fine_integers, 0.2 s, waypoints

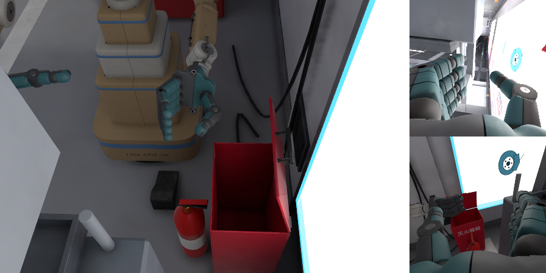R 667 -33 916, 28 96 -8, 95 -28 -10, 156, tips 0 -96 181, 43 93 184, 14 93 184, -14 93 184, -43 93 184. L 628 279 811, 99 -10 8, 11 99 -9, 55, tips 0 42 181, 43 -39 184, 14 -39 184, -14 -39 184, -43 -39 184. Camera 1158 387 1503, -58 -7 -81, -5 100 -5
66733,-3326,91558,-15159,-10219,-12966,15640,0,-9581,18063,4273,9285,18368,1425,9285,18368,-1424,9285,18368,-4273,9285,18368,62757,27910,81061,64,14971,-1597,5492,0,4180,18057,4273,-3893,18350,1424,-3893,18350,-1424,-3893,18350,-4273,-3893,18350

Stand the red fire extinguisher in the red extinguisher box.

66731,-3331,91554,-15145,-10223,-12975,15640,0,-9581,18064,4273,9284,18368,1424,9284,18368,-1424,9284,18368,-4273,9284,18368,63882,27644,78169,-2244,15554,-2239,5466,0,4166,18067,4273,-3896,18279,1424,-3896,18279,-1424,-3896,18279,-4273,-3896,18279
